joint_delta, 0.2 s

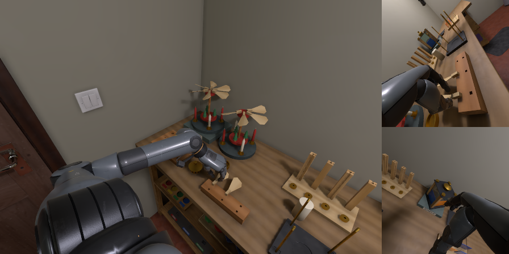R joints 63 93 -48 109 -98 67 -142, 549 -256 1149, 0 0 -100, 100 0 0, 96, tips 17 -13 122, 29 106 123, 6 107 125, -18 107 121. L joints -18 58 8 115 87 -57 -57, 458 379 887, 21 -1 -98, -52 84 -12, 5, tips 17 -31 124, 25 -62 125, 6 -44 75, -13 -40 66. Torso joints 703. Base. Head 54 36. Camera 102 71 1473, 48 65 -59, 81 -59 0

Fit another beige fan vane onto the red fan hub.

Rt500500500 L493497497503496505491504t500503500i500497500m500500500r500500500 B500500500 E500500
